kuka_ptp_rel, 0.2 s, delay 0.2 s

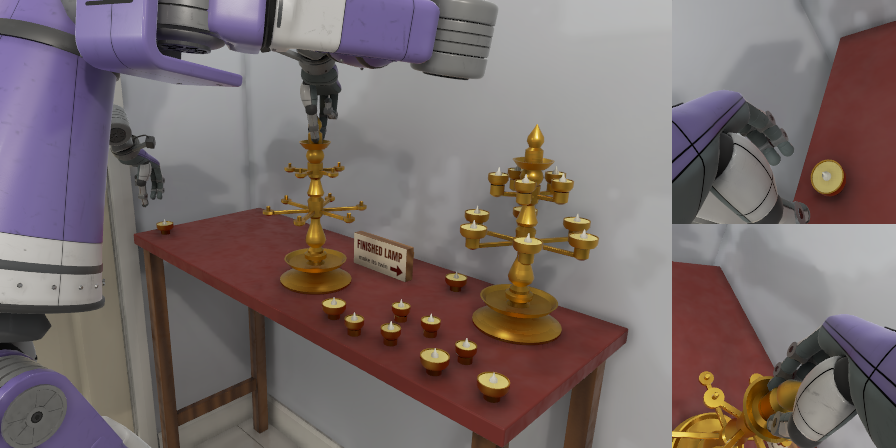R joints 101 48 -78 125 56 -75 57, 471 -83 296, 0 1 -100, 93 36 0, 17, tips 12 30 124, 25 61 125, 7 62 125, -10 41 58. L joints 44 66 -41 96 31 -52 61, 506 426 99, 4 2 -100, -92 -40 -4, 46, tips 15 -16 125, 24 -78 125, 6 -77 125, -10 -40 66. Torso joints 465. Base. Camera -406 -649 431, 82 49 -29, 51 -86 1

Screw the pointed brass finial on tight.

R: PTP_REL {A1 -0.29, A2 -2.90, A3 -0.03, A4 -0.13, A5 -2.21, A6 -7.09, A7 9.47}
R: GRIP(1.5)
L: PTP_REL {A1 0.05, A2 -0.06, A3 -0.02, A4 -0.05, A5 0.00, A6 -0.03, A7 -0.04}
